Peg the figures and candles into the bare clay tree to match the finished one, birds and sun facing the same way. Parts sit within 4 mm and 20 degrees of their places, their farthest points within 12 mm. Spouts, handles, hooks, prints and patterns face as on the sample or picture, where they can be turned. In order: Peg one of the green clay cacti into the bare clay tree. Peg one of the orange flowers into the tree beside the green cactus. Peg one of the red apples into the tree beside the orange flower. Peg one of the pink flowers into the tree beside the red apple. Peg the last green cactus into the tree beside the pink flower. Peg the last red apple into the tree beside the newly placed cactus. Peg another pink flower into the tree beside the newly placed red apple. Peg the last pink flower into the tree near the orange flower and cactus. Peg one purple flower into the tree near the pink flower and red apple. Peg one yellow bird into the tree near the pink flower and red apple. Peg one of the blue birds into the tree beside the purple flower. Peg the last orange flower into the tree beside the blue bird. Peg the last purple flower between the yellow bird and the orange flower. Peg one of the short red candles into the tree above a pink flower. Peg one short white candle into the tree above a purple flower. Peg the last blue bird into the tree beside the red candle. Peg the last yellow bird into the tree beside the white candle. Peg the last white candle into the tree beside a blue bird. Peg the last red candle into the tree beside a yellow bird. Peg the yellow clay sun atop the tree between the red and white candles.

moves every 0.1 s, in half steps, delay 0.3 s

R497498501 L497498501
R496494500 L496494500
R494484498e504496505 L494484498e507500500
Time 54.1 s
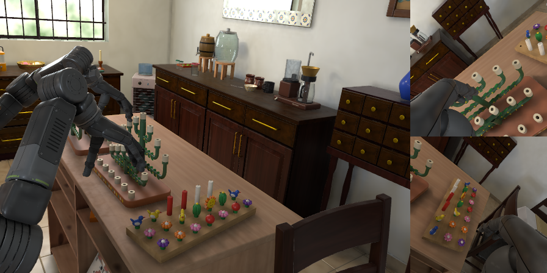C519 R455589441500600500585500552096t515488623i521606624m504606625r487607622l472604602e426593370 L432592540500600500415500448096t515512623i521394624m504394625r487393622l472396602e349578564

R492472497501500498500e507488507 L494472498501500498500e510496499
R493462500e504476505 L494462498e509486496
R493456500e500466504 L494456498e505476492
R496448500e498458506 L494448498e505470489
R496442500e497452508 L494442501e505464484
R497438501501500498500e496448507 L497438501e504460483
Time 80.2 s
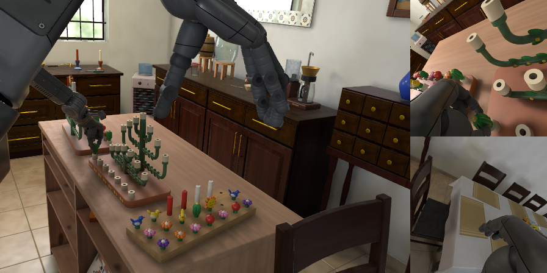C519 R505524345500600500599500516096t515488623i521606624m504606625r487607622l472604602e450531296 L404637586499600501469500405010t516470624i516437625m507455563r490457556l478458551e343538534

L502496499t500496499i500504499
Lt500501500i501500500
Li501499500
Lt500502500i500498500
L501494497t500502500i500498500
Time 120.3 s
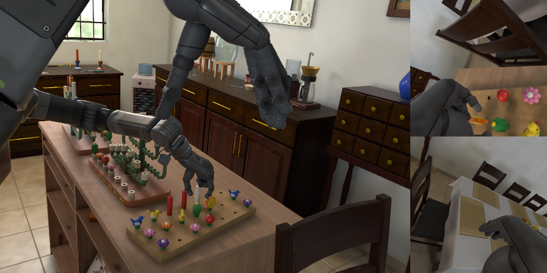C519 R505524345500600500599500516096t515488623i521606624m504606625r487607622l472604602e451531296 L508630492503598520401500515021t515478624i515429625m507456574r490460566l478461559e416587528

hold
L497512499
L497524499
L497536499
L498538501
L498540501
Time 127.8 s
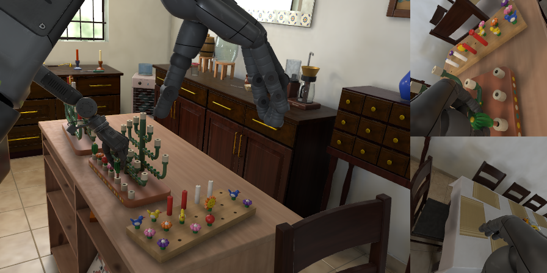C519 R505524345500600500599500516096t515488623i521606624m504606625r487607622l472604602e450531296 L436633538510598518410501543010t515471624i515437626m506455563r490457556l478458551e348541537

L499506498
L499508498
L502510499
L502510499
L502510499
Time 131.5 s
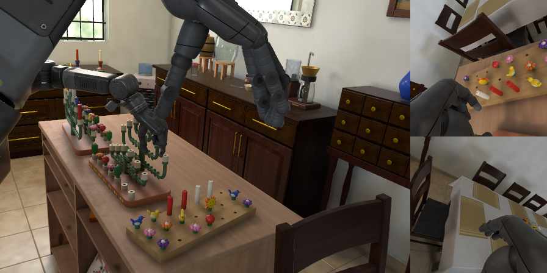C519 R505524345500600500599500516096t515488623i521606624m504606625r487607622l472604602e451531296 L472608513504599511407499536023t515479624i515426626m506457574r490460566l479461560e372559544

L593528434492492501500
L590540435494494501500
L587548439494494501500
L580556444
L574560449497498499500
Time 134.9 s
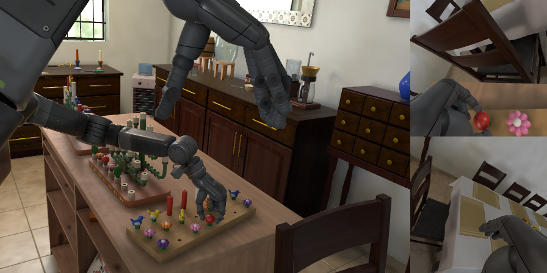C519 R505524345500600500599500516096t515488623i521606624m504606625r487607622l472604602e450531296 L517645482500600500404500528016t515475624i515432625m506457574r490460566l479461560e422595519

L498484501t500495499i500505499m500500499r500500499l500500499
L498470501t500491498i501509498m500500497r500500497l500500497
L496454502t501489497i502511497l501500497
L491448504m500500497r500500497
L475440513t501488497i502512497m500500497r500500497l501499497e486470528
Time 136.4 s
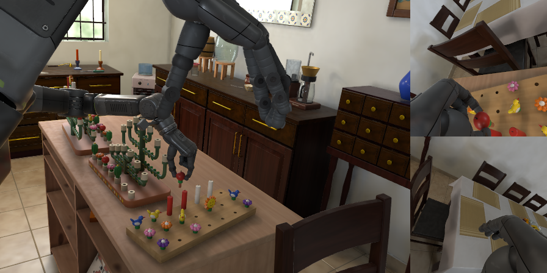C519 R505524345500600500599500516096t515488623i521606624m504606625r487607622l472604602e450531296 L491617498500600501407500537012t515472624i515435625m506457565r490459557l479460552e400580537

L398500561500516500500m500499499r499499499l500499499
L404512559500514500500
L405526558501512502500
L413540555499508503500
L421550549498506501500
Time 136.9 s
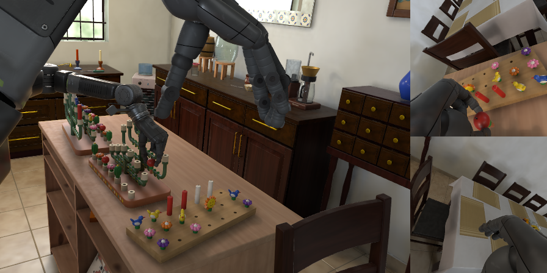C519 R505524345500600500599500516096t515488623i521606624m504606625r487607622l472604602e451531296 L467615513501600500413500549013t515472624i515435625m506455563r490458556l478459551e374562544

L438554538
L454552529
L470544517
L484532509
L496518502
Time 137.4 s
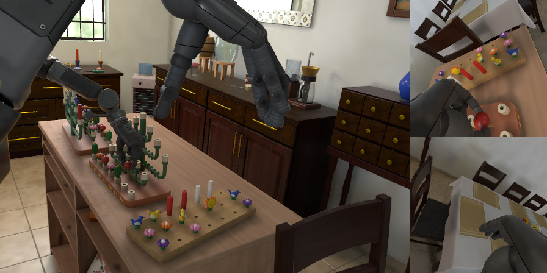C519 R505524345500600500599500516096t515488623i521606624m504606625r487607622l472604602e450531296 L447626524500600499416501554013t515472624i515435625m506455562r490458556l478458550e360544541

L499506498
hold
hold
hold
hold
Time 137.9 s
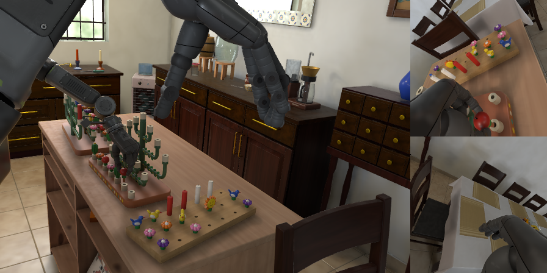C519 R505524345500600500599500516096t515488623i521606624m504606625r487607622l472604602e450531296 L444632527500600499416501554013t515472624i515435625m506455562r490458556l478458550e359545541

L503498497
hold
L503498497
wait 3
L500500500
L502504499502500499500
L503508501
L502510499
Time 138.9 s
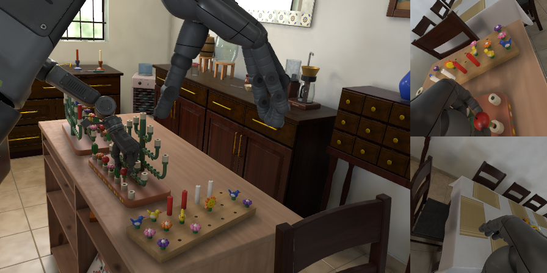C519 R505524345500600500599500516096t515488623i521606624m504606625r487607622l472604602e451531296 L445632526500600499416500554013t515472624i515435625m506455562r490458556l478458550e360545541

L502510499
L501510497
L499510498
L499510498
L500510500
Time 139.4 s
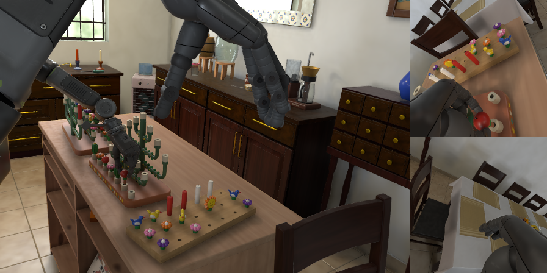C519 R505524345500600500599500516096t515488623i521606624m504606625r487607622l472604602e451531296 L445634526500600500416500554013t515472624i515435625m506455562r490458556l478458550e360546541

L500510500
L500510500
L501510497
L501508497
hold
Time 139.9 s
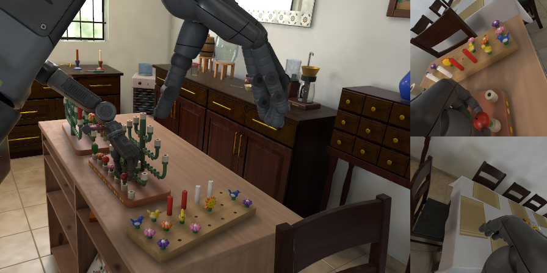C519 R505524345500600500599500516096t515488623i521606624m504606625r487607622l472604602e450531296 L445637526500600500416500554013t515472624i515435625m506455562r490458556l478458550e361547542

L500498500
hold
hold
hold
hold
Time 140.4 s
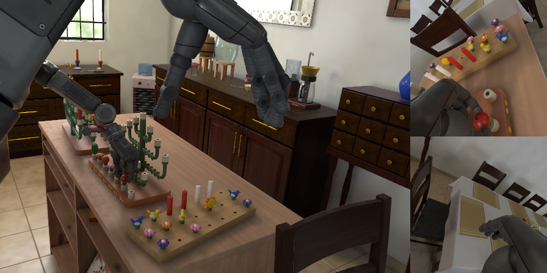C519 R505524345500600500599500516096t515488623i521606624m504606625r487607622l472604602e451531296 L445639526501600500416500554013t515472624i515435625m506455562r490458556l478458550e362548542

hold
Lt500491498i501509498
L501496497t500497499i500503499
Lt500501500i500499500
Lt500501500i500499500
L500498500t500502500i500498500
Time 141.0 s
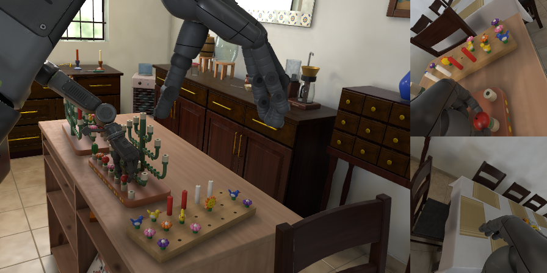C519 R505524345500600500599500516096t515488623i521606624m504606625r487607622l472604602e450531296 L445639526501600500416500554013t515473624i515434625m506455562r490458556l478458550e362548542

L500496500t500502500i500498500
L500482500t500505500i500495500m500501502r500501502l500501501
L501464497t500504500m500501506r501503503l501503503
L506446493m500500507r500501506l500501504
L512440486500498500500m500500506r500501504l501501503
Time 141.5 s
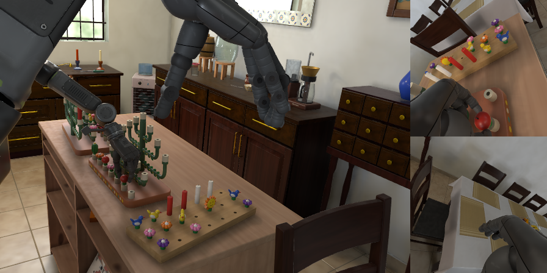C519 R505524345500600500599500516096t515488623i521606624m504606625r487607622l472604602e450531296 L445638526500600500416500554018t515475624i515432625m506455562r490458556l478458551e362548542

L529434472500494500500t500503500i500496500m500500506r500500503l501500505
L547434458501490502500t500503500i500497500m500501504r500500502
L565438439501486502500m500501503r500500502l500500504
L576444428500482500500m500500502r500500502l500500502
L584458422498478501500r500500502
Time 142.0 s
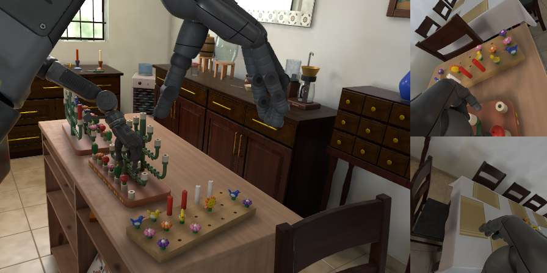C519 R505524345500600500599500516096t515488623i521606624m504606625r487607622l472604602e451531296 L449625523501600500414500552024t515480624i515426626m506456572r490460562l479461556e359544541

L590472420497474499500r500500502
L591488419499472498500r500500502
L591498419502472499500
L592506417502472499500
L591514417500474500500
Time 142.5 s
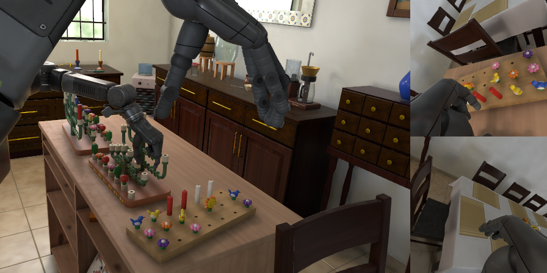C519 R505524345500600500599500516096t515488623i521606624m504606625r487607622l472604602e450531296 L468615505500600500407500537026t515482624i515425626m506456574r490460565l479461559e372560544

L588528421499476498500
L586542422499476498500e606562439
L578554429502478499500
L570560435502482499500
L558560447500486500500
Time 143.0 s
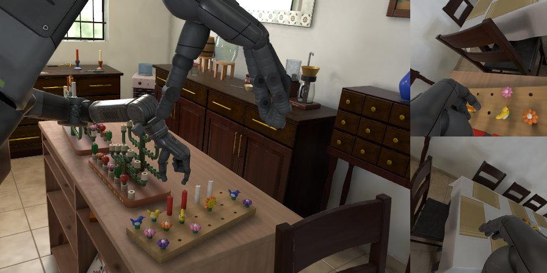C519 R505524345500600500599500516096t515488623i521606624m504606625r487607622l472604602e450531296 L491618486500600500401500515027t515482624i515425626m506456574r490460566l479461559e401586535

L542556460499490498500
L525548476
L510538489
L504520498
L500506500
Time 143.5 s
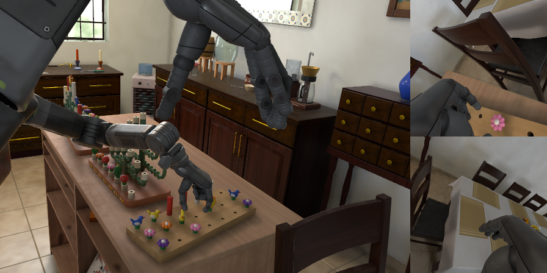C519 R506524345500600500599500516096t515488623i521606624m504606625r487607622l472604602e451531296 L506632472500600500400500502027t515482624i515425626m506456574r490460566l479461559e419598520

hold
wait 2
L496498502
L495498504
hold
hold
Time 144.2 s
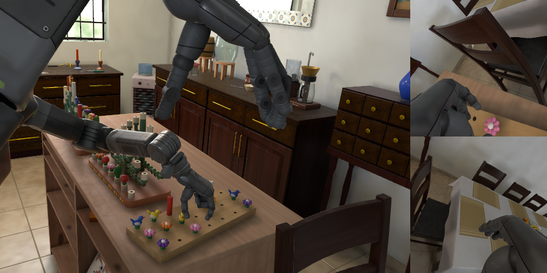C519 R505524345500600500599500516096t515488623i521606624m504606625r487607622l472604602e451531296 L507636471500600500400500502027t515482624i515425626m506456574r490460566l479461559e419600518

hold
L496512500501500502500
L495524498
L495534498
L497534499
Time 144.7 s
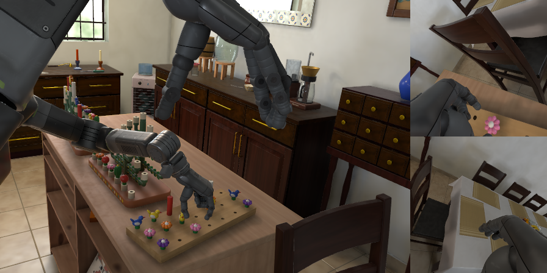C519 R505524345500600500599500516096t515488623i521606624m504606625r487607622l472604602e451531296 L507636471500600500400500502027t515482624i515425626m506456574r490460566l479461559e419600518

L498528501
L498518501t500497500i500503500
L498510501t500495500i500505500
Li500505500
Lt500496500i500506500
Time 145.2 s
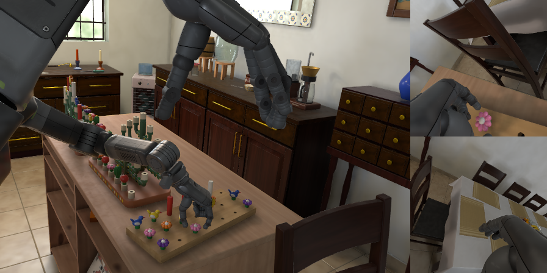C519 R505524345500600500599500516096t515488623i521606624m504606625r487607622l472604602e451531296 L507644471499600500400499502026t515482624i515425626m506456574r490460566l479461559e418603517

Lt500496500i500506500
Lt500496500i500506500
L498496501t500498499i500503499
L498484501t501494499i501507498m500500499r500500499l500500499
L496468502t501490498i502510497m500500497r500500497l501500497
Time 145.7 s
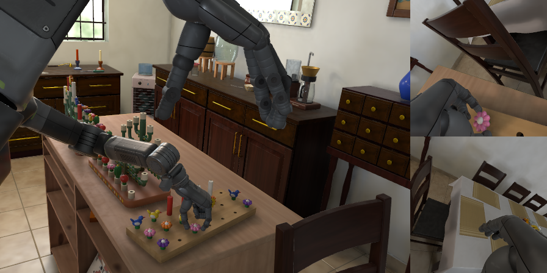C519 R505524345500600500599500516096t515488623i521606624m504606625r487607622l472604602e451531296 L507645471499600500400499502018t515476625i515431626m506456574r490460566l479461559e417603516

L494452502t501488497i502511497
L488444507t501488497i501511497m500500497r500500497
L474438520502504499500m500500497r500500497l501500498
L456434534502508499500m500500497l500500498
L438432548500512500500m500500497r500500497l500500498
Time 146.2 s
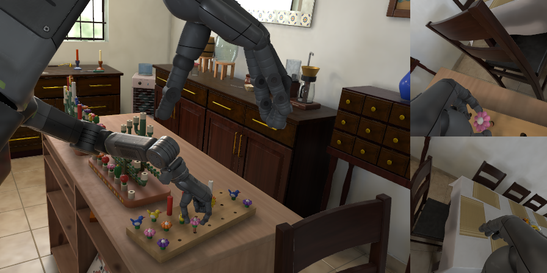C519 R505524345500600500599500516096t515488623i521606624m504606625r487607622l472604602e451531296 L506639471499600500400499502016t515476624i516433625m507456572r490460563l479461557e418602517

L423434559498516501500m500500497r500500497l500500498e429446568
L414442568498520501500e410434574
L409456572500524500500m500500497r500499498l500499498
L406470575500526500500
L403482577498526501500m500500497r500499498
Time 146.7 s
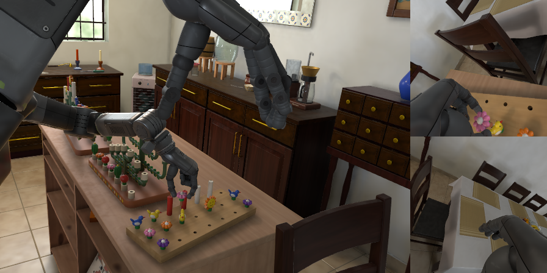C519 R505524345500600500599500516096t515488623i521606624m504606625r487607622l472604602e450531296 L493624482500600500401500511016t515475624i515433625m507456567r490460559l479461554e409593528

L403496577498526501500
L404508576499524503500m500499498r500499499l500499499
L411524571499522503500
L419540565498518501500
L436550554500512500500r499498499
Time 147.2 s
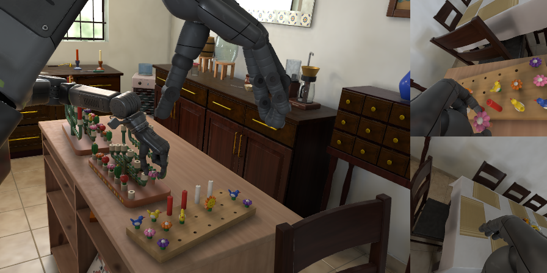C519 R505524345500600500599500516096t515488623i521606624m504606625r487607622l472604602e451531296 L470619500501600500405500532016t515475624i515433625m507456563r490459557l479460552e380572542

L452552540
L473546523
L486536513500502500500
L494520502
hold
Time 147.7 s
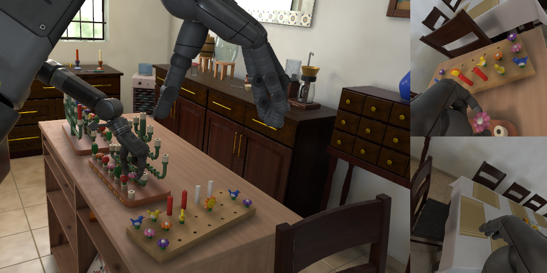C519 R505524345500600500599500516096t515488623i521606624m504606625r487607622l472604602e451531296 L454629514500600500409500542017t515475624i515433625m507455562r490457556l478459551e365549543

hold
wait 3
L502498499
L504498498
hold
hold
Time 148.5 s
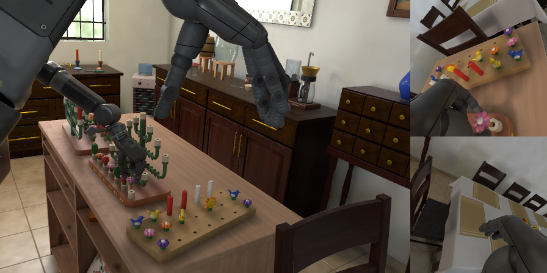C519 R505524345500600500599500516096t515488623i521606624m504606625r487607622l472604602e451531296 L453633514500600500410500543017t515475624i515433625m507455562r490457556l478459551e365549543

hold
L501500497
L503504497
L504508498
L502510499
L500510500
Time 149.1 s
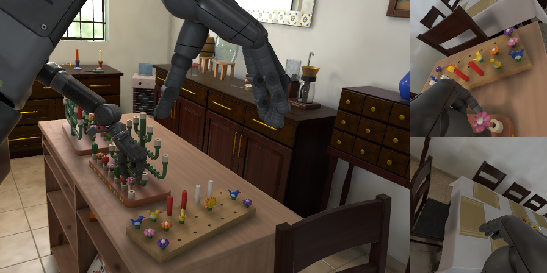C519 R505524345500600500599500516096t515488623i521606624m504606625r487607622l472604602e451531296 L453633514500600500410500543017t515475624i515433625m507455562r490457556l478459551e365550543

L499510498
L499510498
L499510498
L500510500
L500510500
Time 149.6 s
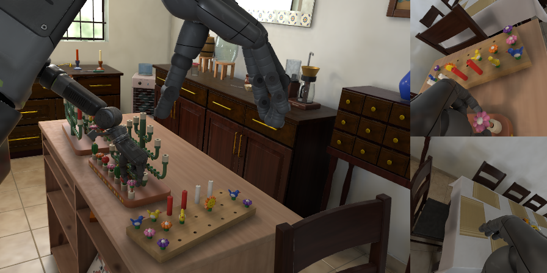C519 R505524345500600500599500516096t515488623i521606624m504606625r487607622l472604602e451531296 L454636514500600500410500543017t515476624i515433625m507455562r490457556l478459551e366552543

L500510500
L499510498
L499508498
hold
L502500499
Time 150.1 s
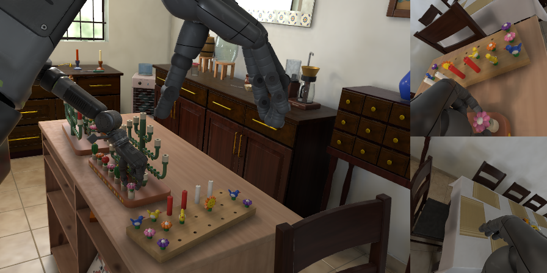C519 R505524345500600500599500516096t515488623i521606624m504606625r487607622l472604602e451531296 L453639514500600500410500543017t515476624i515433625m507455562r490457556l478459551e367553543

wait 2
L500498500t500494499i501506499
Lt500499500i500500501
Lt500501500i500499500
Lt500502500i500499500
Lt500502500i500498499
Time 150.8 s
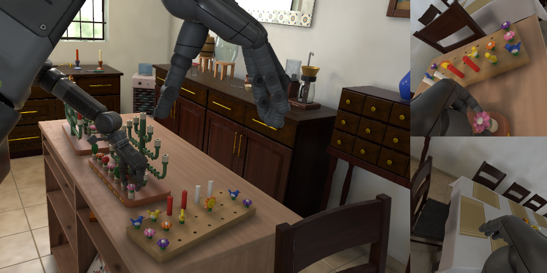C519 R505524345500600500599500516096t515488623i521606624m504606625r487607622l472604602e451531296 L453640514500600500410500543017t515476624i515433625m507455562r490457556l478459551e367554543

L499496498t500503500i500497500
L499482498t500504500i500496500
L501466497t500502500i500496500m500501504r500501504l500500502
L505448491500504500500t500501500m500501506l500501503
L507436480500510500500t500501500i500497500r500502507l501502506
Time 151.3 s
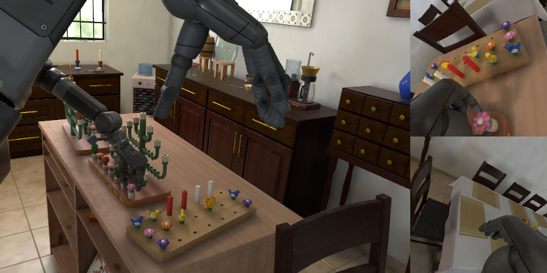C519 R505524345500600500599500516096t515488623i521606624m504606625r487607622l472604602e451531296 L453640514500600500410500543021t515478624i515430625m507455562r490457556l478459551e367554543

L515428459500520500500m500500506r500500504
L524428440500528500500m500500506r500499503l500500503
L530440424500536500500t500501500r500500502l500500502
L534454418500538500500l500500502
L535470415500540500500
